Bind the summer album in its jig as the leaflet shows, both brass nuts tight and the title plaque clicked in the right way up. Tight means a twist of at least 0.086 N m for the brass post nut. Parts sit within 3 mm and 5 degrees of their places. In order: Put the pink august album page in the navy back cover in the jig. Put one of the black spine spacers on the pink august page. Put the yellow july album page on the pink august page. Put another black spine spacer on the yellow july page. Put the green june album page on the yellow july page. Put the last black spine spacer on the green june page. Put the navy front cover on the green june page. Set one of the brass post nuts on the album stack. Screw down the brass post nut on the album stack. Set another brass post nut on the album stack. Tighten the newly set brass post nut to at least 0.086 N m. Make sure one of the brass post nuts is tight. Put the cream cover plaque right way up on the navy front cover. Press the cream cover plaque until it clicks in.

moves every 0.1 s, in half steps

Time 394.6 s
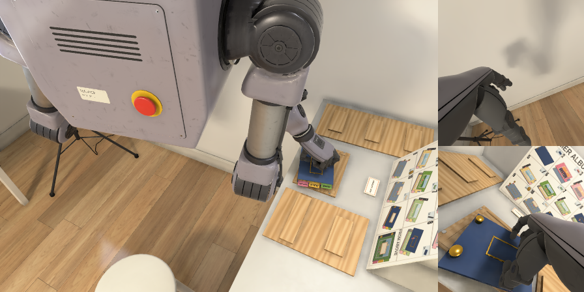C546 R571710429500600500592500461027t515518608i524576609m505543574r489540566l473537559e513644367 L408681517500600500471500404096t515512623i526395624m505394625r484394622l460398603e387638414

R500516500
R500512500
R500508500
hold
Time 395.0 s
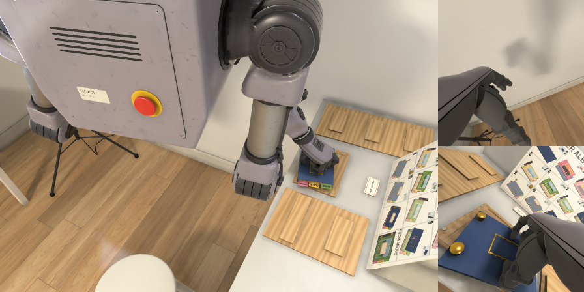C546 R571712429500600500592500461027t515518608i524576609m505543574r489540566l473537559e514644367 L408681517500600500471500404096t515512623i526395624m505394625r484394622l460398603e387638414

hold
Rt500503500i500499500
Rt500506500i499495500
Rt500510500i499492500
Rt500509500i499490500
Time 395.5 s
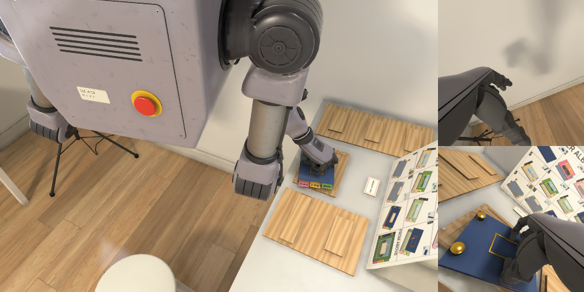C546 R571712429500600500592500461020t515522609i523572610m505543574r489540566l473537559e514644367 L408681517500600500471500404096t515512623i526395624m505394625r484394622l460398603e387638414

Rt501500500i500499500
Rt501503498i500497498m500500498r500500498l500500499
Rt501504498i500496497m500500497r500500497l500500497
Rt501507498i500494498m500500497
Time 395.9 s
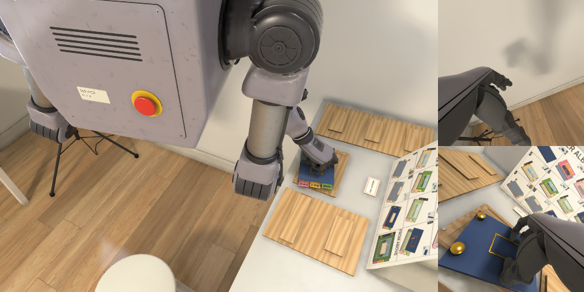C546 R571712429500600500592500461020t515522608i523571609m505543572r489540564l473538557e514644367 L408681517500600500471500404096t515512623i526395624m505394625r484394622l460398603e387638414

Ri500493498m500500497r500500497
Rt501508498m500500497r500500497l500500498
Ri499492497m500500497
Rt501509498i499491497m500500497r500501498l500501498
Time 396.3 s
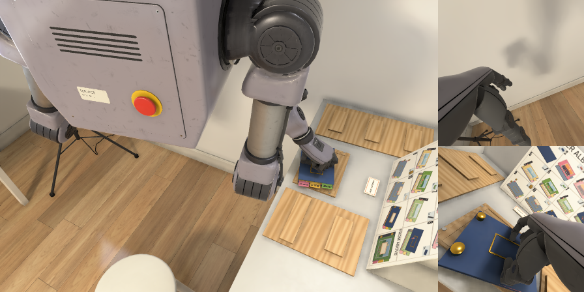C546 R571712429500600500592500461020t515522608i523571609m505543569r489540560l473538555e514644367 L408681517500600500471500404096t515512623i526395624m505394625r484394622l460398603e387638414

R500500500500504500500t501510497m500500497r500501498l500501498
R502500500500506500500t501511497i499490496m500500497r500501498
R506500499500508500500
R508500499500512500500t502512496i499488495m500501498r500501498l500501498
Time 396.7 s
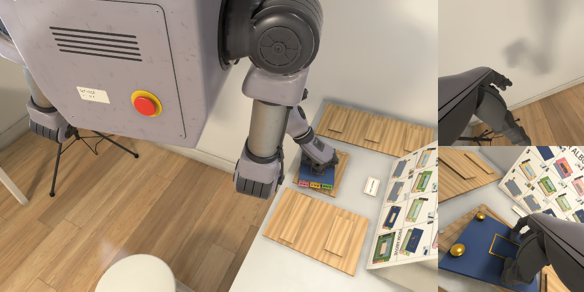C546 R572712429500600500590500456020t514522608i523571609m505543565r488541558l473538553e514644368 L408681517500600500471500404096t515512623i526395624m505394625r484394622l460398603e387638414

R510500501500514500500
R510500503500516500500
R510500501500516500500m500501498r500501499l500501499
R508500499500514500500
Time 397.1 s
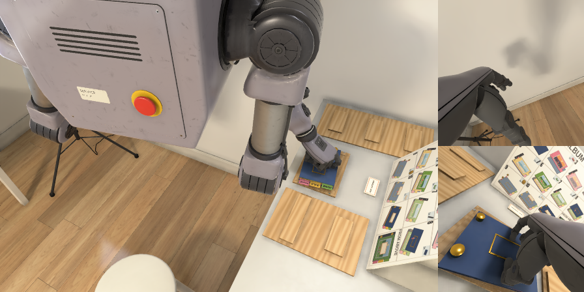C546 R574712429500600500584500446021t514522608i523571609m505545563r488542557l472540551e517644371 L408681517500600500471500404096t515512623i526395624m505394625r484394622l460398603e387638414

R508500499498512500500
R506500501500512500500
R504500501500508500500
R504500499500506500500
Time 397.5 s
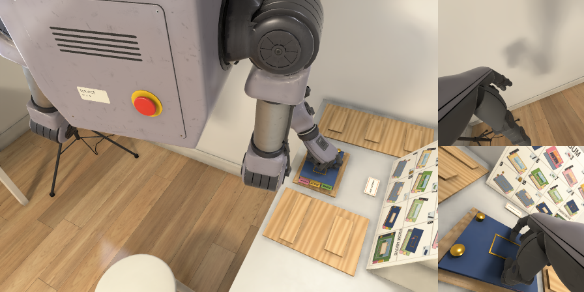C546 R575712429500600500580500440021t514522608i523571610m505545563r488543556l472540551e519644373 L408681517500600500471500404096t515512623i526395624m505394625r484394622l460398603e387638414

hold
R502500500
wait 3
R502500500500502500500
hold
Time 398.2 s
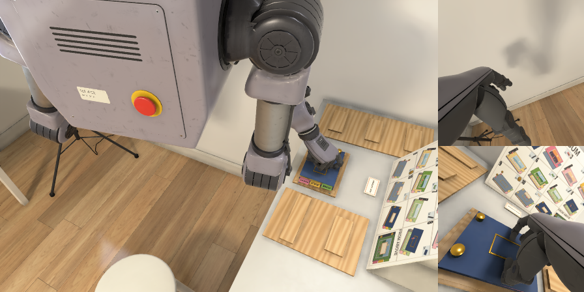C546 R575713429500600500579500439021t514522608i523571610m505545563r488543556l472540551e519644374 L408681517500600500471500404096t515512623i526395624m505394625r484394622l460398603e387638414

R502500500
R502500500500502498500
R500502500
hold
